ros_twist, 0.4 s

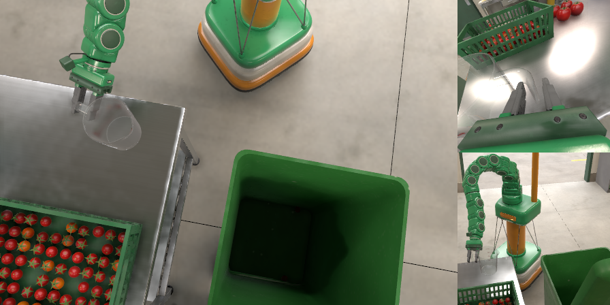R 792 222 79, 75 44 -49, 48 -88 -6, 36. Camera 630 661 983, -10 -14 -98, -82 57 0

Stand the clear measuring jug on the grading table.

twist: {linear: {x: -0.063, y: -0.033, z: 0.038}, angular: {x: -0.02, y: 0.01, z: 0.02}}
gripper: {position: 0.036}
